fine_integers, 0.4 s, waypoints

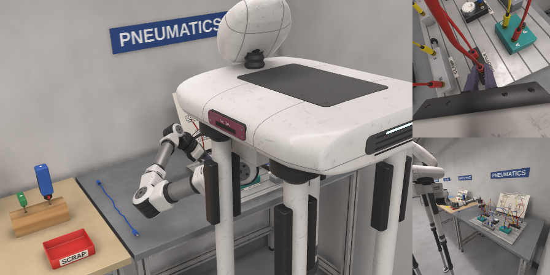R 698 -180 76, -19 -67 -72, -96 27 0, 14. Base. Camera -717 676 892, 79 -47 -39, -53 -85 -6
69824,-17961,7580,14902,-19617,6024,1440,0,0,0

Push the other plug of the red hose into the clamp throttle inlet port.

69838,-17976,6848,14931,-19673,5972,38,0,32,0
